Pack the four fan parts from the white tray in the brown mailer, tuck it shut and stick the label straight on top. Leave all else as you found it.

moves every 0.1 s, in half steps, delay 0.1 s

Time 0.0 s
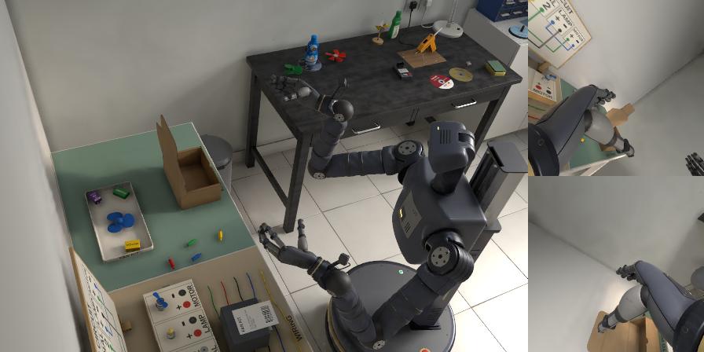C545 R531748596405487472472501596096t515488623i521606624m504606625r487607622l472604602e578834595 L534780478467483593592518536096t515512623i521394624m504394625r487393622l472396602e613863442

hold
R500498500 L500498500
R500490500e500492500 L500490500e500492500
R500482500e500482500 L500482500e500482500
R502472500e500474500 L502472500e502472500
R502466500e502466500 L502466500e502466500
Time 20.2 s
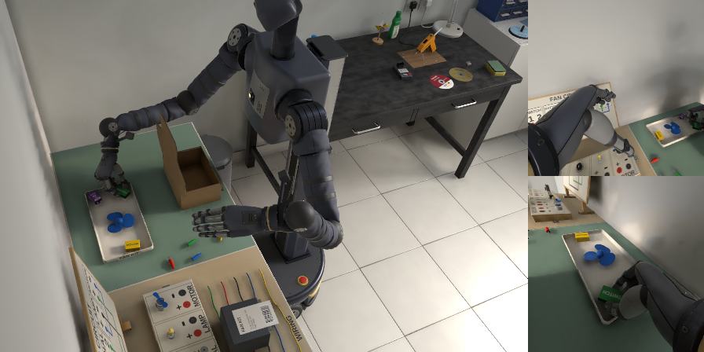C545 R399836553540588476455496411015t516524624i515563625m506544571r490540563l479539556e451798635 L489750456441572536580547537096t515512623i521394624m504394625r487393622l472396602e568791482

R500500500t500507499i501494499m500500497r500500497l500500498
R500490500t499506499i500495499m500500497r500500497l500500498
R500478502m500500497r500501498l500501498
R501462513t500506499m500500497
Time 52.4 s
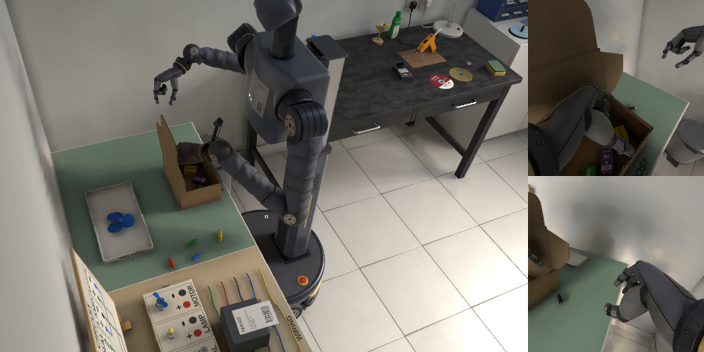C545 R426805644494581442415466461024t515520624i515574625m506543574r490540566l478539560e525793692 L457814581493581558599511496064t515506624i515397625m507457574r490460566l478461559e551813518

L550498424504504509500t500489493i500513495
L559498411505506512500t501488485i500512489
L562496406505506512500t501490485i501513483
L563496404505504512500t501490490i501510488
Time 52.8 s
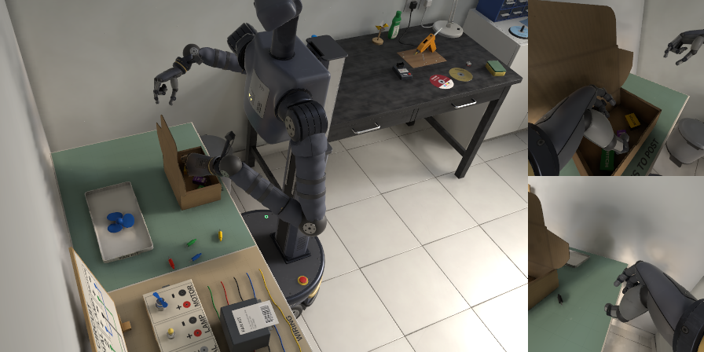C545 R427805644494581442415466461024t515520624i515574625m506543574r490540566l478539560e525793692 L468814565489579561598519494035t516487613i515417617m507457574r490460566l478461559e569803498

L558496405503504511500i500503494
L548498403502502511500i500502499
L535500399498500508500t499499499i500502499
L515500395492498506500t500497499i501505498m500500498r500499498l501499499
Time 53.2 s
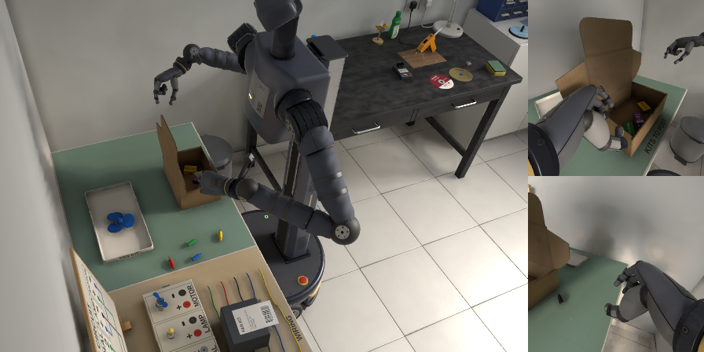C545 R427805644494581442415466461024t515520624i515574625m506543574r490540566l478539560e525793692 L479813544484577562596527492024t517480607i516424608m507457574r490460566l478461559e583776476

L497500394487496503500t500501500i500502500m500499500r500499500l501500500
L479502400485494501500t500497500i500503500m500500499r500500499l500500499
L465504415485494501500t500501500i500500501m500500501r500500501l500500501
L442508443486496497500i500499500
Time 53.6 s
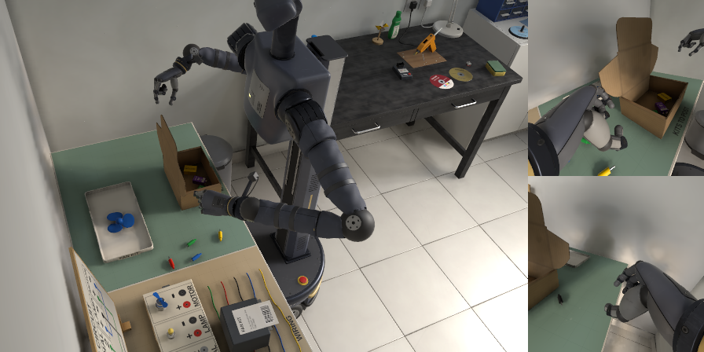C545 R427805644494581442415466461024t515520624i515574625m506543574r490540566l478539560e525793692 L477813522480582554596528493021t516478606i517428607m507457573r490460565l479461559e581760467

L418512466487498495500
L399514484485500492500i500499500
L390516494486500490500
L385514499488500491500
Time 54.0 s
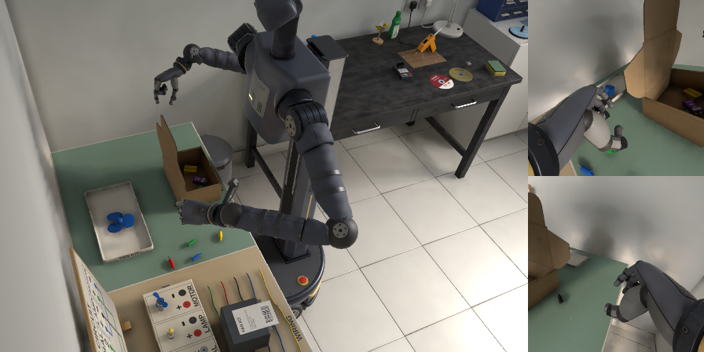C545 R427805644494582442415466461024t515520624i515574625m506543574r490540566l478539560e525793692 L459816515484587546597523491023t516480606i517427607m507457574r490460566l479461560e564779471

L386514501487500493500
L388518504486502490500
L389522508486504488500
L390524512486504488500
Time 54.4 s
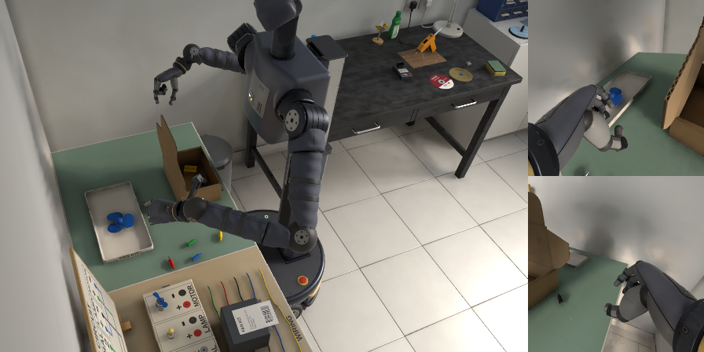C545 R427805644494582442415466461024t515520624i515574625m506543574r490540566l478539560e525792692 L435820515491592538598515487023t517480606i517427607m507457574r490460566l479461560e537789477

L391528515486504488500
L396528514486504488500
L405524512488504489500
L428518509490504491500
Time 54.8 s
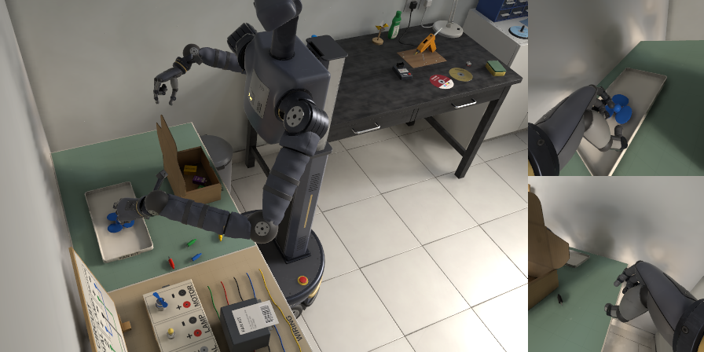C545 R427805644494582442415466461024t515520624i515574625m506543574r490540566l478539560e525792692 L413826518501596530598504483023t517480606i517427607m507457574r490460566l479461560e511787487

L452514505493502496500
L477508501496500499500
hold
hold
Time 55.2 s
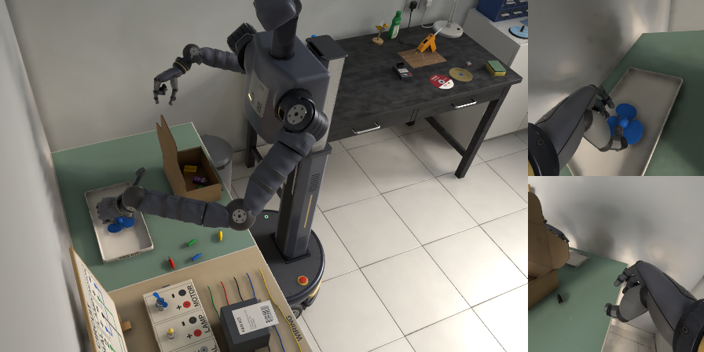C545 R427805644494581442415466461024t515520624i515574625m506543574r490540566l478539560e525792692 L404828519505597525598500481023t517480606i517427607m507457574r490460566l479461560e504785491

hold
L500506500
L500514502
L500522502
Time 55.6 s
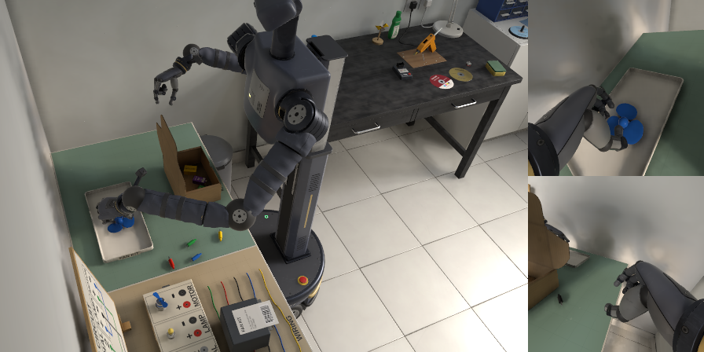C545 R427805644494581442415466461024t515520624i515574625m506543574r490540566l478539560e525793692 L404829519505597525598500481023t517480606i517427607m507457574r490460566l479461560e504785491

L500528500
L502532500
L501530502t500496500i500504500
L500524502t500495500i500505500
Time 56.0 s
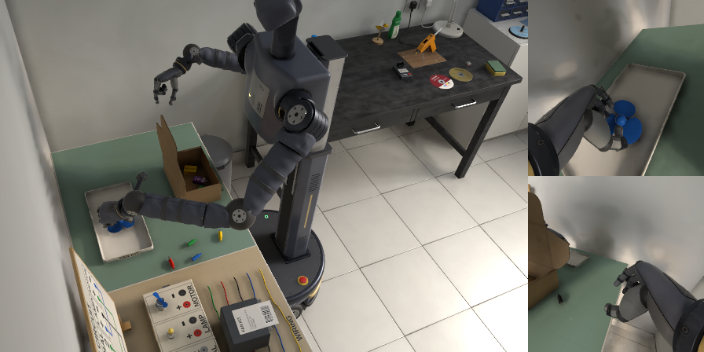C545 R427805644494581442415466461024t515520624i515574625m506543574r490540566l478539560e525793692 L404835519505597526598500481023t517480606i517427607m507457574r490460566l479461560e504787493

L500518500
Li501505500
Lt501498500i501504500
Li501504501
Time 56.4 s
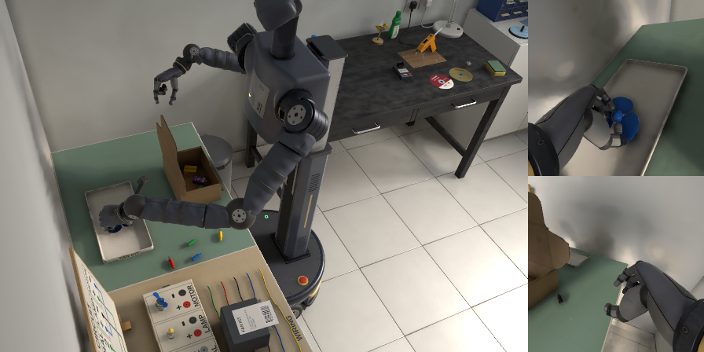C545 R427805644494581442415466461024t515520624i515574625m506543574r490540566l478539560e525792692 L404838519505597526598500481014t517475606i518434607m507457574r490460566l479461560e504788493

L500502500t500497501i500504501
Lt500497501i500504501
Lt500496500i499499500
Lt500498500i500501500
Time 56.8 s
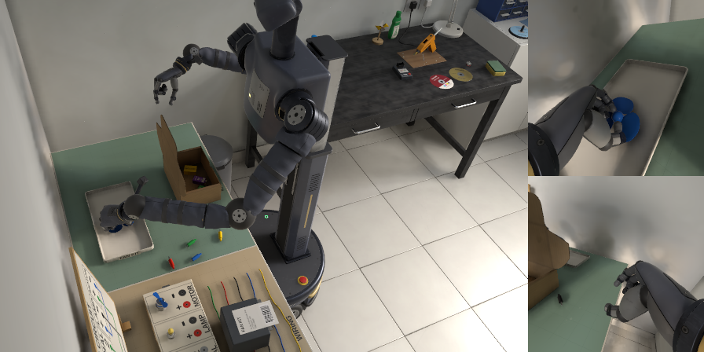C545 R427805644494581442415466461024t515520624i515574625m506543574r490540566l478539560e525792692 L404838520505597525598500481009t517472607i518438608m507457574r490460566l479461560e504788493

Lt500499499i500503499r500500499l500500499
Lt500498498i501505498m500500497r500500497l500500497
L500498500l501500497
L500488500t500497498i501505498m500500497r500500497
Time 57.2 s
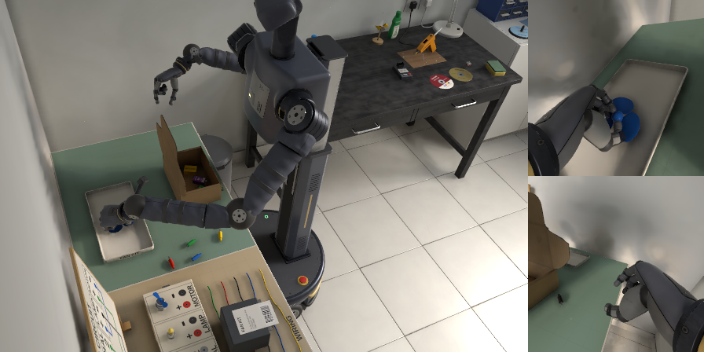C545 R427805644494581442415466461024t515520624i515574625m506543574r490540566l478539560e525793692 L404838519505597525598500481009t517471607i518437608m507457572r490460564l478461558e504788493

L504474499t500498499i501505499m500500497r500500497l501499498
L515458496t500499499i500504499m500500497l500500498
L537454493m500500497r500499498l500500498
L563460487502498499500l500500499
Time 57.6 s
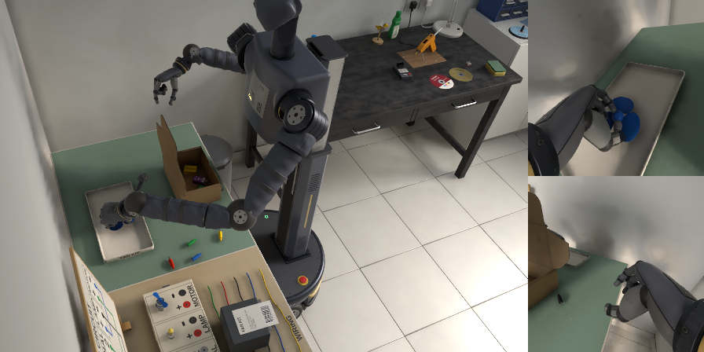C545 R426805644494581442415466461024t515520624i515574625m506543574r490540566l478539560e525793692 L406832519505597525598500481008t517471607i518438608m507457568r490460561l479460555e508787489

L587472482504496499500
L600478479504496499500
L604480480504498499500t500498499i501504498m500500501
L604480480504498499500t500497499i501504498m500499500
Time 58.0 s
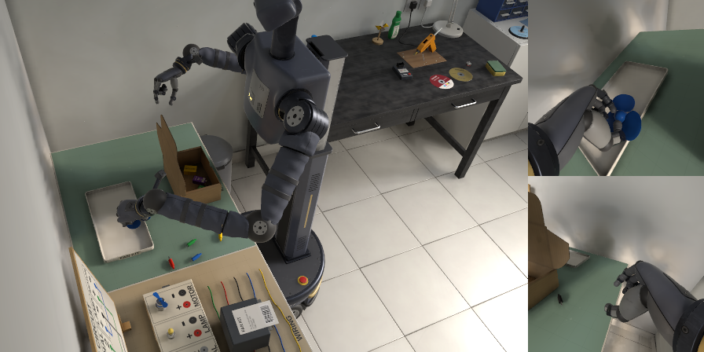C545 R427805644494581442415466461024t515520624i515574625m506543574r490540566l478539560e525793692 L425826515504596527599500484007t517470606i518440607m507457567r490459560l479460554e527788479

L606482481504496499500t500497499i500503499r500499499l500499499
L606482479507496498500t500499501i500500502m500500505r500501504l500501503
L574486485t500496501i500503502m500501507r500501506l500501505
L530494495t500496501i500504501
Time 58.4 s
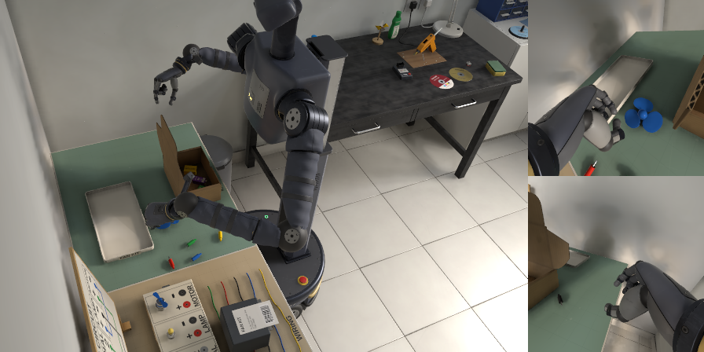C545 R427805644494581442415466461024t515520624i515574625m506543574r490540566l478539560e525793692 L447821511504595531599500487003t517467606i519442608m507456570r490459562l478461556e547784472

Lt500496500i500505500
Lt500497500i501504500
Lt500497500
Lt500497500
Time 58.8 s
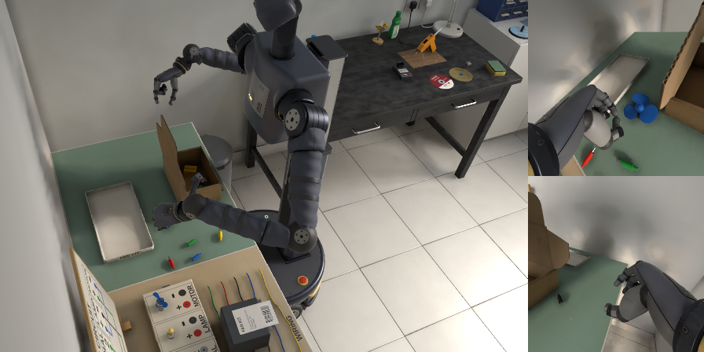C545 R426806644494581442415466461024t515520624i515574625m506543574r490540566l478539560e525793692 L448821511504595531599500486000t517463606i519448608m507457574r490460566l478461559e547784472

Lt500503500i499493500
L500500502498506501500t500511500i498485499
L497502505497512503500t499517501i497480499
L496504509495520505500
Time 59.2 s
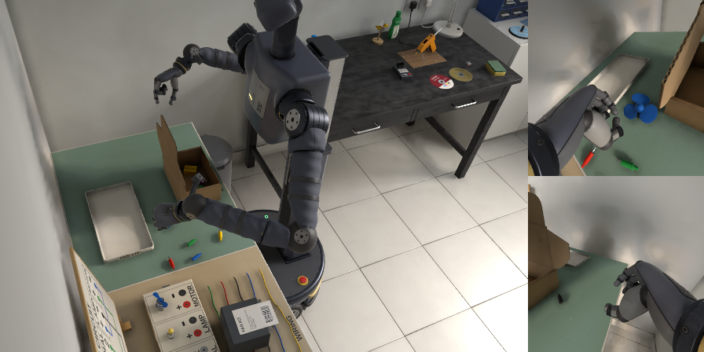C545 R427805644494581442415466461024t515520624i515574625m506543574r490540566l478539560e525792692 L448821511504595530599501484006t517469607i518437608m507457574r490460566l478461559e546783472

L495506513492528506500t499508501
L494506515490532506500t500503499
L492506515490534508500
L494508515490536508500
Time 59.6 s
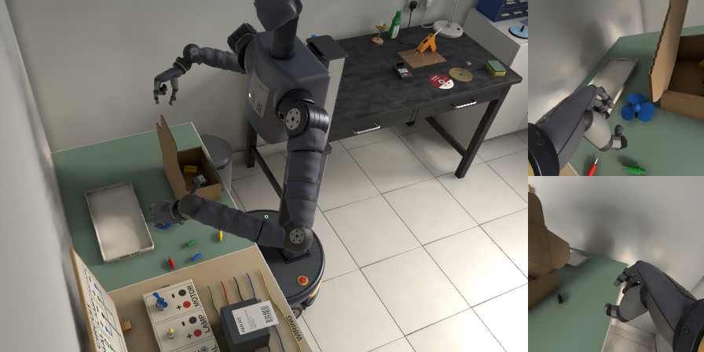C545 R427805644494581442415466461024t515520624i515574625m506543574r490540566l478539560e525793692 L447823514506597523593503464022t517479607i516427607m507457574r490460566l478461559e542784472

L494508515490536508500
L494508517490536508500
L492506517490534508500
L494506515490534508500
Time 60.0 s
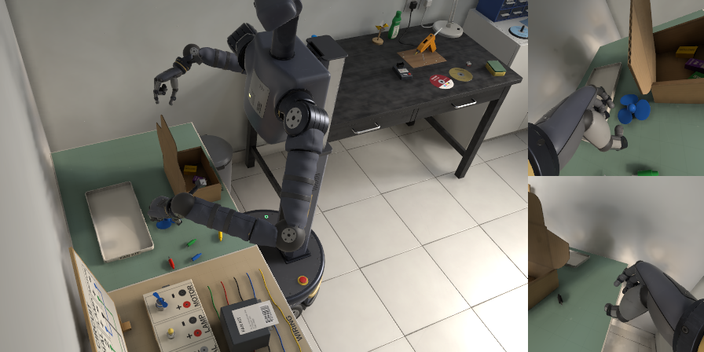C545 R427805644494581442415466461024t515520624i515574625m506543574r490540566l478539560e525793692 L446824517505599514580505440022t517479606i516427607m507457574r490460566l478461559e537784473

L494506515490536508500
L496508516490536508500
L494506515490536508500
L494508515490534508500
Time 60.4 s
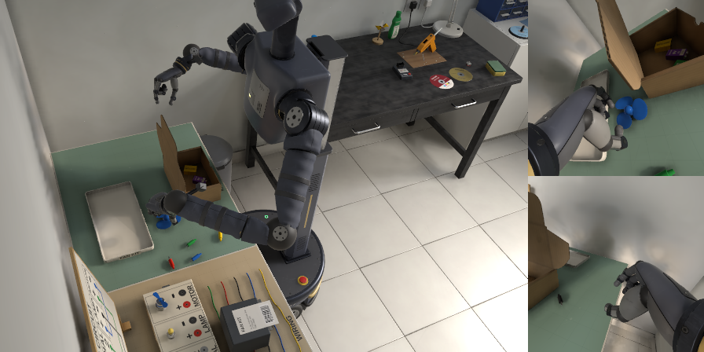C545 R427805644494581442415466461024t515520624i515574625m506543574r490540566l478539560e525793692 L444826520502600506561504421022t517479606i516427607m507457574r490460566l478461559e531784475

L494506515490534508500
L496508516488536507500
L494506515490536508500
L494508515490536508500
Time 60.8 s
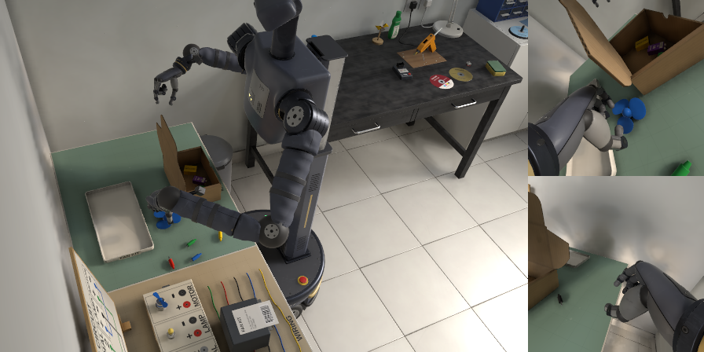C545 R427805644494581442415466461024t515520624i515574625m506543574r490540566l478539560e525793692 L443827523496600498538500408023t517479606i516427607m507457574r490460566l478461559e525784476

L495508513490534508500
L496508516490534508500
L497506512490530506500
L498504510493524504500
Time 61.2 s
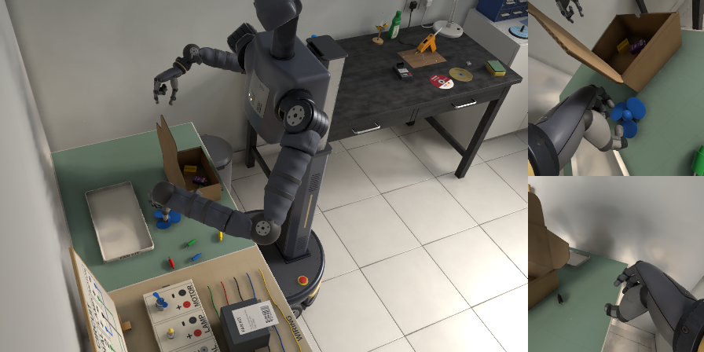C545 R427805644494581442415466461024t515520624i515574625m506543574r490540566l478539560e525793692 L442829525489599492514494401023t517479606i516427607m507457574r490460566l478461559e520783478

L499502506495516503500
hold
L500500502500502502500
hold
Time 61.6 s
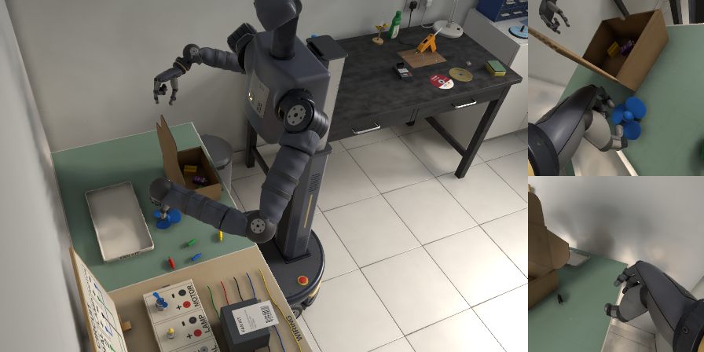C545 R427805644494581442415466461024t515520624i515574625m506543574r490540566l478539560e525793692 L441829526487599491504491400023t517479606i516427607m507457574r490460566l478461559e518783479

hold
L500510500
L502522500
L504534501
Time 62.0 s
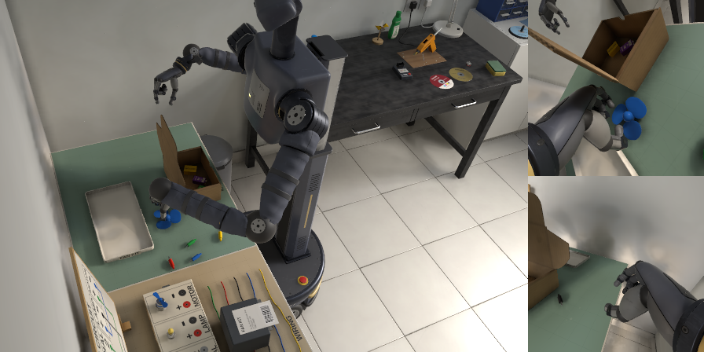C545 R427805644494581442415466461024t515520624i515574625m506543574r490540566l478539560e525793692 L441831527486599491504491400023t517479606i516427607m507457574r490460566l478461559e519784479

L504540501t500496500i500504500
L504536501t500495500i500505500
L502526500
L500512500i500505500
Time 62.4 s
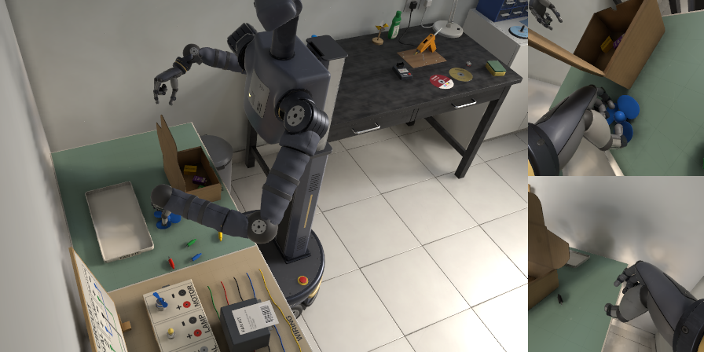C545 R427805644494581442415466461024t515520624i515574625m506543574r490540566l478539560e525793692 L442838527486599491504491400017t517476606i517431607m507457574r490460566l478461559e520786481

L500504500t500498500i500505500
Li501505500
Lt501497500i501505500
Lt501497500i501505500
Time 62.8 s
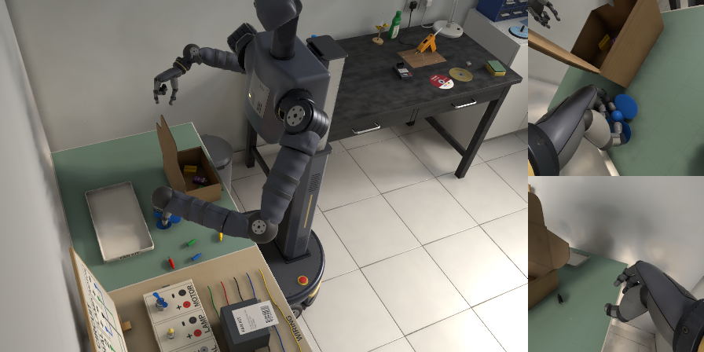C545 R427805644494581442415466461024t515520624i515574625m506543574r490540566l478539560e525792692 L442839527486599491504491400011t517473606i518436608m507457574r490460566l478461559e520786481

Lt501497500i500502500
Lt500500499
L500502500t500498499i500504498m500500497r500500497l501500498
hold
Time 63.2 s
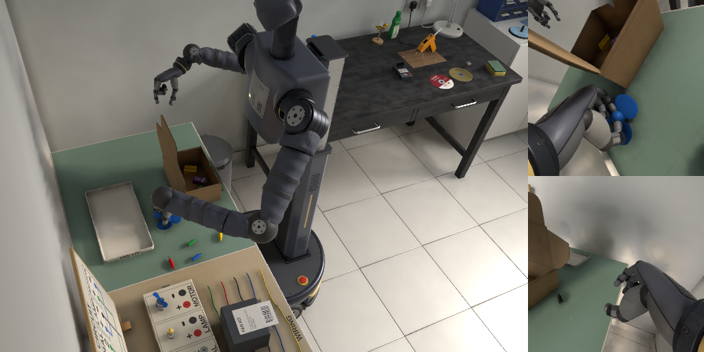C545 R427805644494581442415466461024t515520624i515574625m506543574r490540566l478539560e525793692 L442839527486599491504491400009t517472606i518438608m507457574r490460566l478461559e520787481

Lt500496499i501505498m500500497r500500497l501500497
L500496500m500500497r500500497
L500484500t500497499m500500497r500500497l500500498
L504468493502500500500m500500497r500500497l500500498
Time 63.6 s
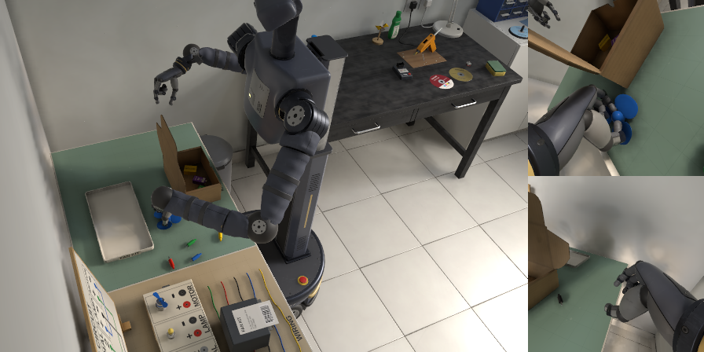C545 R427805644494581442415466461024t515520624i515574625m506543574r490540566l478539560e525793692 L442839527486599491504491400009t517471607i518437608m507457569r490460561l479461556e520786481

L509454480504498501500
L521450458508496500500m500500497r500499498l500499498
L533456432512492501500
L547464419516490502500
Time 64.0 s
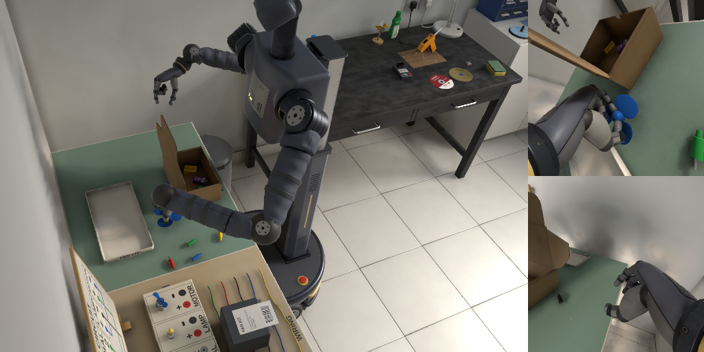C545 R427805644494581442415466461024t515520624i515574625m506543574r490540566l478539560e525793692 L445829521486599494506495400009t517471607i518437608m507457566r490459559l479460553e526782475

L559468420518490502500m500499499r499499499l500499499
L574470440516490504500
L591470467515488508500
L593472498512488509500e618452473
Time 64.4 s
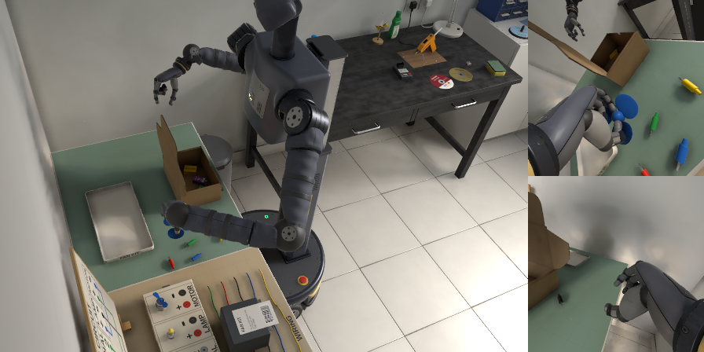C545 R426805644494581442415466461024t515520624i515574625m506543574r490540566l478539560e525793692 L458823506483598505514507401009t517471607i518437608m507456564r490458558l478459552e548776467

L584474527508488508500e602446480
L566476557504488507500
L545480585499490506500
L522482602495490503500
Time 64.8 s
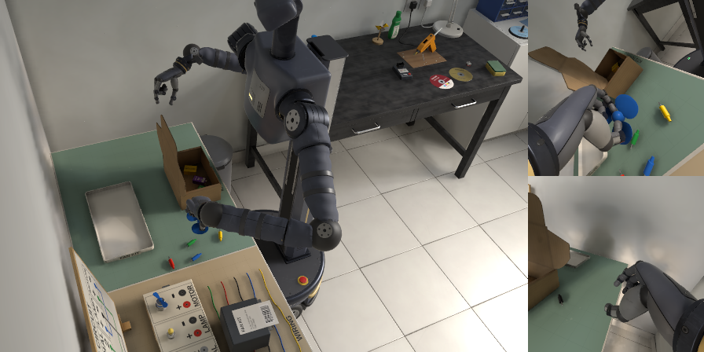C545 R427805644494581442415466461024t515520624i515574625m506543574r490540566l478539560e525792692 L475817514476597508523513403009t517471607i518438608m507456564r490458558l478459552e564767464

L504484608494492499500
L484486607493494496500
L466488605492496492500
L452490604490498489500
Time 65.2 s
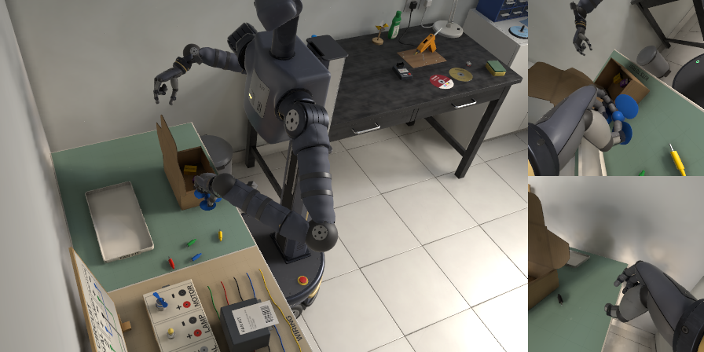C545 R427805644494582442415466461024t515520624i515574625m506543574r490540566l478539560e525792692 L475814537477597501528508404009t517471607i518438608m507456564r490458558l478459552e551779469

L446490602488498489500
L447490600486498488500
L452490597488498489500
L459492583490498491500
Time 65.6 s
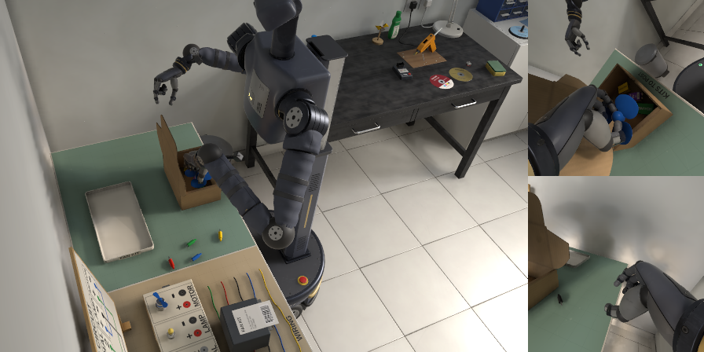C545 R426805644494582442415466461024t515520624i515574625m506543574r490540566l478539560e525792692 L464812558485599492529497404009t517471607i518438608m507456564r490458558l478459552e521791485

L471494559493498494500
L484496533
L495498511500500500500
hold
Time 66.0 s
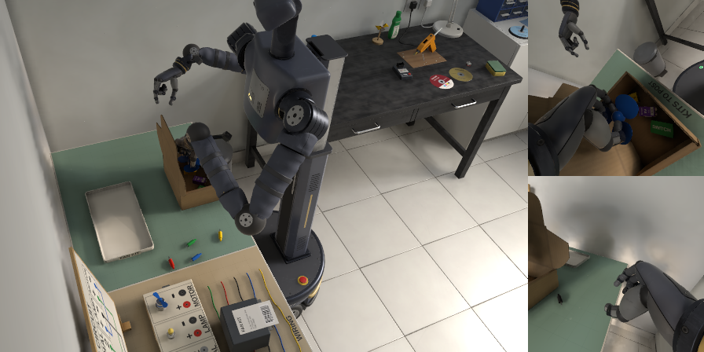C545 R426805644494581442415466461024t515520624i515574625m506543574r490540566l478539560e525792692 L459811569489599488530491405009t517471607i518438608m507456564r490458558l478459552e511792492

hold
hold
L500516500
L500532500
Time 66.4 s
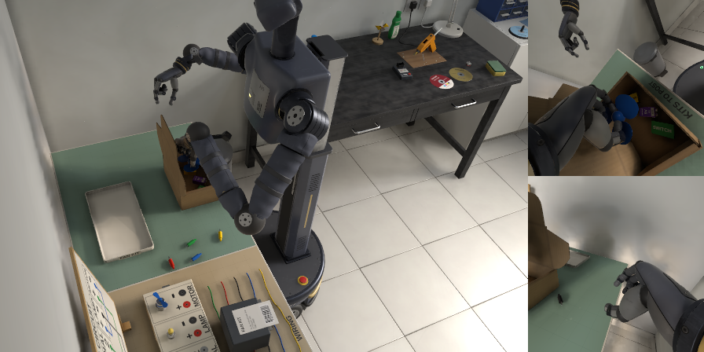C545 R427805644494581442415466461024t515520624i515574625m506543574r490540566l478539560e525792692 L459811569489599488530491405009t517471607i518438608m507456564r490458558l478459552e512792492

L500550500
L500562500
L502568499
L502562499
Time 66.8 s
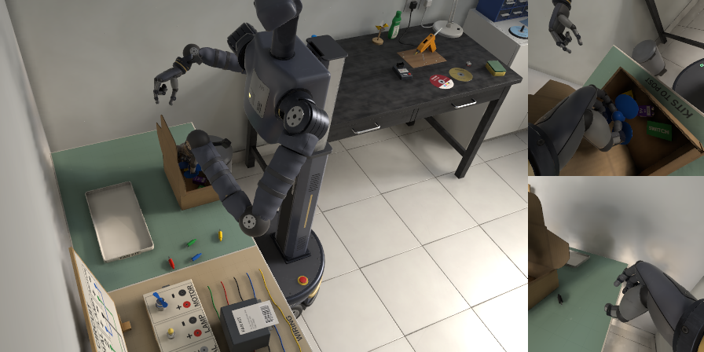C545 R427805644494581442415466461024t515520624i515574625m506543574r490540566l478539560e525792692 L459823569489599488530491405009t517471607i518438608m507456564r490458558l478459552e517795492

L500548500
L500536500
L500524500
L500516500t500498498i501504498
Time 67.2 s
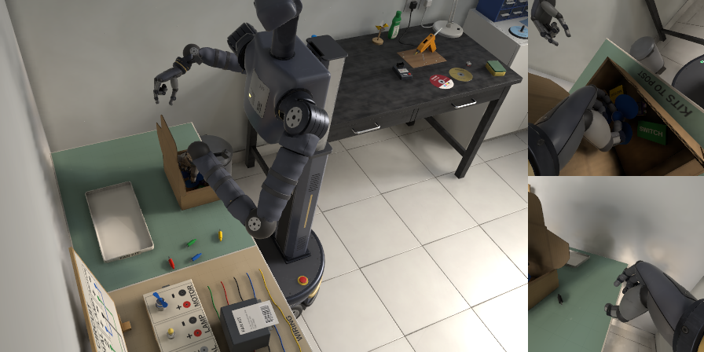C545 R427805644494581442415466461024t515520624i515574625m506543574r490540566l478539560e525792692 L459832568489599488530491405009t517471607i518438608m507456564r490458558l478459552e521797493

L500508500t500499499i500501499
Lt500501500i500499500
Lt500503500i500498500
Lt500504500i500497500
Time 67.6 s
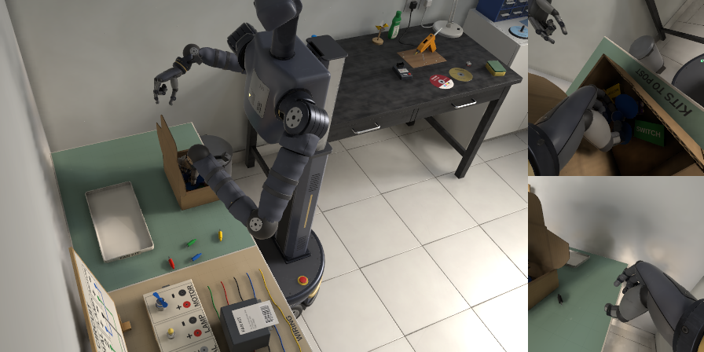C545 R427805644494581442415466461024t515520624i515574625m506543574r490540566l478539560e525792692 L459834568489599488530491405010t517471607i518437608m507456564r490458558l478459552e521797493

Lt499505500i499494500m500500501r500500501l500500501
Lm500501505r500500502l501502503
Lt500501500m500501507r501503504l501502503
Li500499499m500500506r501503504l500501502
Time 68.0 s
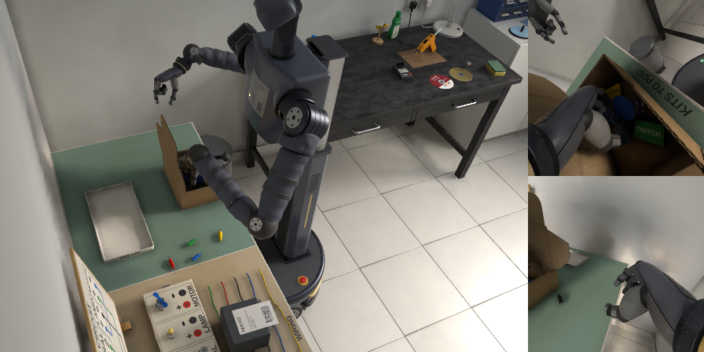C545 R427805644494581442415466461024t515520624i515574625m506543574r490540566l478539560e525792692 L459834568489599488530491405018t516477607i517431608m507457568r490459559l479460554e521797493

Lm499500504r500502503l500500502
Lm499500503r500500502
Lm500500502r500500502l500500502
hold
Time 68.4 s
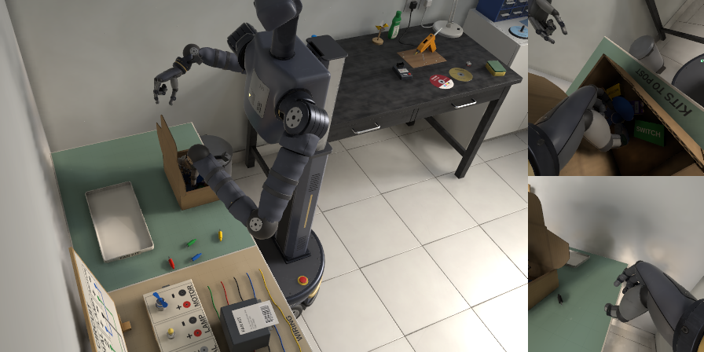C545 R427805644494581442415466461024t515520624i515574625m506543574r490540566l478539560e525792692 L459834568489599488530491405017t517476607i517430607m506457574r490461563l478461557e521797493

R499500498 L500498500r500499501l500500502
R494498484500500498500 L500490500r500499502l501500502
R488496464501498494500 L500476500
R478494437502496490500 L500454500
